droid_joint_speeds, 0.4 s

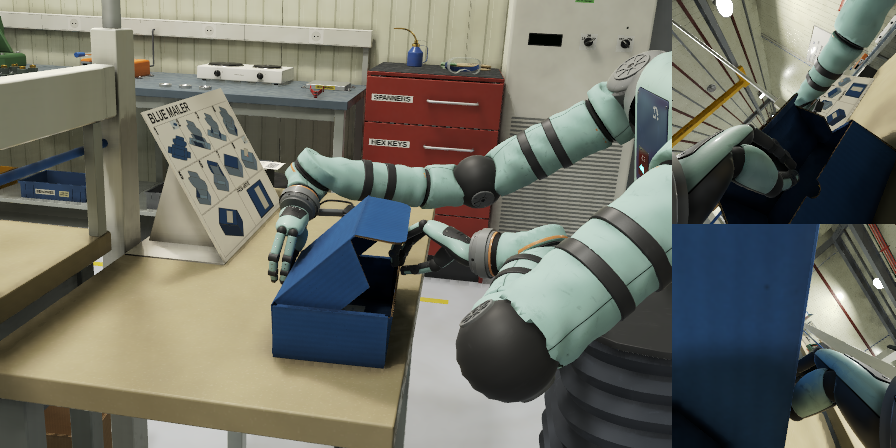R joints 58 16 -20 55 110 -83 -51, 592 -3 862, 8 40 -91, 1 92 40, 7, tips 13 29 105, 18 49 106, 3 49 105. L joints 51 37 -83 133 -5 -105 113, 410 14 908, 70 -17 -70, -65 28 -71, 2, tips 13 -32 103, 18 -45 104, 4 -48 105. Torso joints 230. Base. Camera 317 976 1255, 19 -94 -29, -98 -21 4

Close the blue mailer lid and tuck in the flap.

[-0.01, 0.00, -0.01, 0.03, -0.01, 0.01, 0.02, 0.91, 0.000, 0.000, 0.000, 0.000, 0.000, 0.000, 0.000, 0.000, 0.000, -0.31, -0.43, 0.56, -0.41, 0.36, -0.65, -0.02, 0.92, -0.005, 0.030, 0.012, 0.000, -0.022, 0.009, 0.000, -0.012, 0.005, 0.000, 0.000, 0.000, 0.000]
